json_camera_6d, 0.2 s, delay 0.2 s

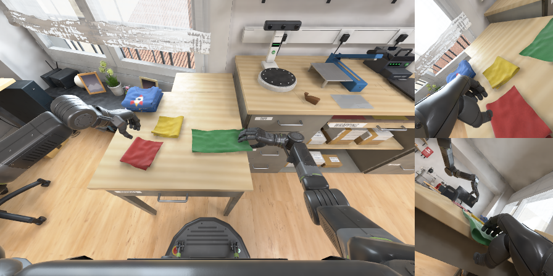R 182 29 699, -76 30 58, -63 -54 -55, 53, tips 15 13 124, 21 81 125, 4 81 125, -13 81 122, -28 83 109. L -306 -25 584, 0 61 79, -25 77 -59, 31, tips 15 -24 124, 21 -69 125, 4 -70 125, -12 -70 122, -28 -73 109. Base. Head 0 49. Camera 1339, 0 -61 -80
{"right": {"position": [0.182, 0.029, 0.699], "rotation": [-0.150, 0.788, -0.597, -0.634, -0.540, -0.554], "gripper": 0.053, "thumb": [0.015, 0.013, 0.124], "index": [0.021, 0.081, 0.125], "middle": [0.004, 0.081, 0.125], "ring": [-0.013, 0.081, 0.122], "little": [-0.028, 0.083, 0.109]}, "left": {"position": [-0.306, -0.025, 0.584], "rotation": [0.968, 0.197, -0.154, -0.250, 0.769, -0.588], "gripper": 0.031, "thumb": [0.015, -0.024, 0.124], "index": [0.021, -0.069, 0.125], "middle": [0.004, -0.070, 0.125], "ring": [-0.012, -0.070, 0.122], "little": [-0.028, -0.073, 0.109]}, "base": [0.000, 0.000, 0.000], "head": [0.001, 0.850]}

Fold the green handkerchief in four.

{"right": {"position": [0.192, 0.028, 0.699], "rotation": [-0.150, 0.788, -0.597, -0.635, -0.540, -0.553], "gripper": 0.052, "thumb": [0.015, 0.013, 0.124], "index": [0.021, 0.080, 0.125], "middle": [0.004, 0.080, 0.125], "ring": [-0.013, 0.082, 0.122], "little": [-0.028, 0.083, 0.109]}, "left": {"position": [-0.305, -0.026, 0.585], "rotation": [0.968, 0.197, -0.154, -0.250, 0.769, -0.588], "gripper": 0.031, "thumb": [0.015, -0.024, 0.124], "index": [0.021, -0.070, 0.125], "middle": [0.004, -0.070, 0.125], "ring": [-0.012, -0.070, 0.122], "little": [-0.028, -0.073, 0.109]}, "base": [0.000, 0.000, 0.000], "head": [0.002, 0.850]}
